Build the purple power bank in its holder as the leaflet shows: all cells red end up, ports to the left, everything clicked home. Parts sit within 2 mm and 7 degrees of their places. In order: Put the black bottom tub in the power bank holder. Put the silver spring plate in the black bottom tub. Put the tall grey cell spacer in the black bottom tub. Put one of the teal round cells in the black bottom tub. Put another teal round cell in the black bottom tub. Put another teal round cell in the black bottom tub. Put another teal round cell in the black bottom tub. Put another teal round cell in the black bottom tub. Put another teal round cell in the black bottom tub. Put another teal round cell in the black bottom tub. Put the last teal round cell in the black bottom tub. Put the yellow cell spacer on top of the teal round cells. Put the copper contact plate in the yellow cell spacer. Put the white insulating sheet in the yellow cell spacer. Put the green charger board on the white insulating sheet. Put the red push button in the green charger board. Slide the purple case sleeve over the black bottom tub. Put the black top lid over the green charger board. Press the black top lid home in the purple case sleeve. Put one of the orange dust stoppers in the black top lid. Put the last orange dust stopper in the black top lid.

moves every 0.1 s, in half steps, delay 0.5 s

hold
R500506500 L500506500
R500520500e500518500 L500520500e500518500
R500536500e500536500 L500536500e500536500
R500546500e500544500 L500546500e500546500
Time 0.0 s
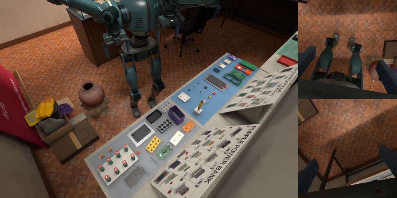C553 R454636434500600500590500544110e385567461 L525624459500600500411500455110e588585496

R500548500e500544498 L500548500e500546500
R500544500e500544498 L500544500e500544500
R500534500e500540502 L500534500e498538500
R500516500e499526504 L500516500e498522502
hold
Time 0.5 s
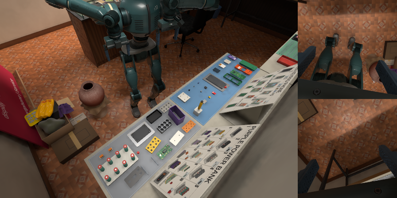C553 R454643434500600500590500544110e385574460 L525632459500600500411500455110e588592496

hold
hold
hold
R500502500
B501498501
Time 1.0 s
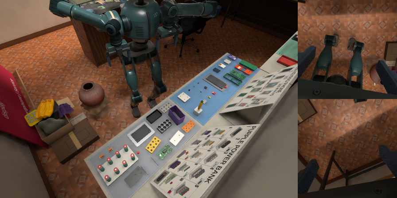C553 R453650434500600500590500544110e385582461 L525639459500600500411500455110e587599496

B504495502
B508491504
B512487506
L500502498 B515484508
B517480510
B520477511
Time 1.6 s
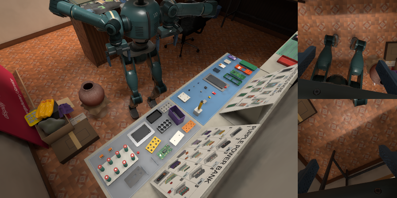C553 R453650433500600500590500544110e385582459 L524639458500600500411500455110e587599495

B523473512
B526471514
B528469515
B530467516
B531465517
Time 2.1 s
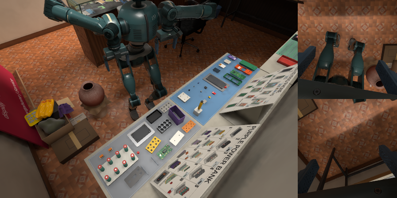C553 R452650420500600500588500547110e382582445 L522639448500600500412500452110e584599487

B533463518
B534462518
B534462518
B533463518
B533463517
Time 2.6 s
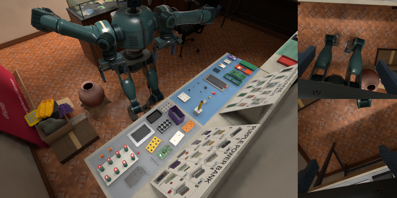C553 R450650397500600500585500552110e379582417 L519639429500600500415500447110e578599471

B532464517
B531465517
B530466516
B528468515
B526471514
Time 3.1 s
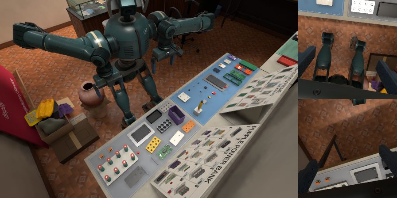C553 R450650369500600500582500558110e378582385 L516639405500600500419500441110e572599452

B524474513
B521477511
B518480510
B515483508
B511486506
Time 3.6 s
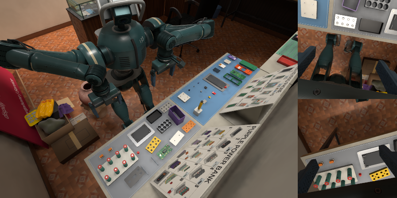C553 R451650345500600500578500563110e378582356 L515639385500600500423500436110e568599435

B508491504
B504495503
hold
hold
hold
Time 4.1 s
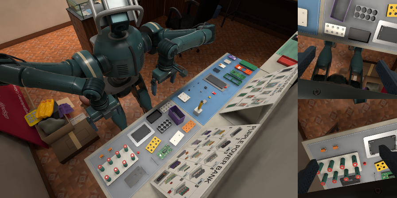C553 R453650331500600500576500565110e379582340 L515639373500600501425500434110e567599425

hold
hold
E502509
E505522
E506529
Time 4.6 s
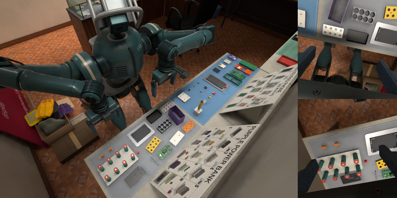C553 R453650330500600500576500566110e380582338 L515639372500600500425500433110e566599424

hold
hold
hold
hold
hold
hold
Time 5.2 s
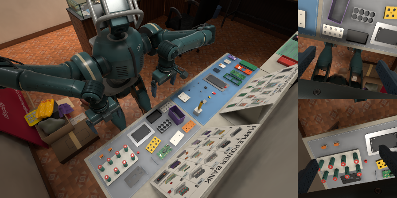C553 R453650330500600500576500566110e380582338 L515639372500600500425500433110e566599424

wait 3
R497498497500504500500
R494498493501508498500
R492496490500510496500
R488496488500514496500e483506510
R485494485500518496500e481504513
R483494484500520496500e477510512
R482494481501522494500e474518510
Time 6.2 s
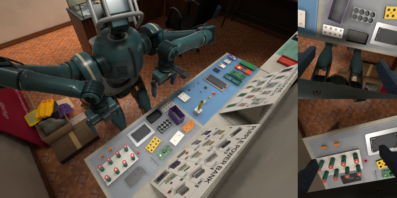C553 R453650329500600500577500564110e379582338 L515639372500600500425500433110e566599424

R480494480503526493500e471520511
R479496479503528493500e470524513
R476498480503530493500e468528512
R476498480506532492500e466532511
R478500481507532490500
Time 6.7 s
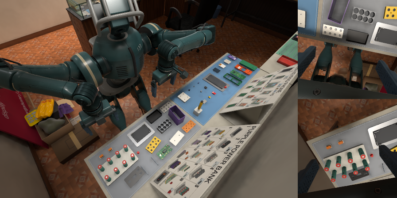C553 R448648325506600500587495549110e372586341 L515639372500600500425500433110e567599424

R481504483508532488500
R482506486509530489500e473544506
R486508487511530490500e476550500
R490512487514530489500e481550498
R494514489516530489500e485550495
